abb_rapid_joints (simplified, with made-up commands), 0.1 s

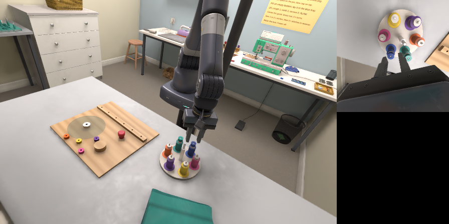R joints -33 38 96 0 47 -1, 411 233 97, 0 0 -100, 57 -82 0, 32. Torso joints 512. Base. Camera 889 354 546, -72 -37 -58, -54 83 14
MoveAbsJ [-33.4,37.5,96.0,0.2,46.7,-1.2], v10, fine, tool0;
g_MoveTo 32.1;
Set_torso [512.2];
Set_base [0.0,0.0,0.0];

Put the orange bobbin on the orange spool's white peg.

MoveAbsJ [-28.9,35.6,95.5,0.0,49.2,-3.2], v200, fine, tool0;
Set_base [-0.2,0.2,0.0];
